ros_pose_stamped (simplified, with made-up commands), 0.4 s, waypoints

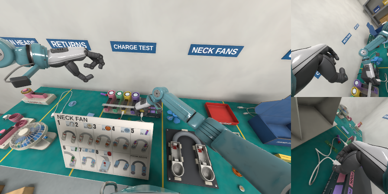R 507 27 55, 0 1 -100, 10 100 1, 24, tips 15 27 125, 21 66 126, 4 66 125. L 459 180 402, 29 -41 -87, -50 70 -50, 19, tips 17 -23 107, 17 -71 107, 7 -43 74. Base. Head 0 46. Camera 136 0 604, 70 0 -72, 0 -100 0
right_pose: {position: {x: 0.5072, y: 0.0270, z: 0.0553}, orientation: {x: 0.049, y: 0.999, z: 0.005, w: 0.002}}
right_gripper: {position: 0.0237}
right_thumb: {thumb_x: 0.0150, thumb_y: 0.0269, thumb_z: 0.1248}
right_index: {index_x: 0.0210, index_y: 0.0655, index_z: 0.1255}
right_middle: {middle_x: 0.0043, middle_y: 0.0658, middle_z: 0.1254}
left_pose: {position: {x: 0.4588, y: 0.1804, z: 0.4023}, orientation: {x: -0.294, y: 0.920, z: -0.248, w: 0.077}}
left_gripper: {position: 0.0194}
left_thumb: {thumb_x: 0.0170, thumb_y: -0.0228, thumb_z: 0.1065}
left_index: {index_x: 0.0170, index_y: -0.0712, index_z: 0.1075}
left_middle: {middle_x: 0.0066, middle_y: -0.0432, middle_z: 0.0738}
base: {forward: 0.0000, left: 0.0000, turn_left: 0.000}
head: {pan: -0.001, tilt: 0.798}

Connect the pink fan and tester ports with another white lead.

right_pose: {position: {x: 0.5014, y: 0.0266, z: 0.0849}, orientation: {x: 0.049, y: 0.999, z: 0.005, w: 0.002}}
right_gripper: {position: 0.0232}
right_thumb: {thumb_x: 0.0154, thumb_y: 0.0274, thumb_z: 0.1248}
right_index: {index_x: 0.0212, index_y: 0.0655, index_z: 0.1255}
right_middle: {middle_x: 0.0041, middle_y: 0.0657, middle_z: 0.1254}
left_gripper: {position: 0.0195}
left_thumb: {thumb_x: 0.0169, thumb_y: -0.0226, thumb_z: 0.1069}
left_index: {index_x: 0.0170, index_y: -0.0711, index_z: 0.1075}
left_middle: {middle_x: 0.0066, middle_y: -0.0439, middle_z: 0.0732}
base: {forward: -0.0001, left: 0.0000, turn_left: 0.000}
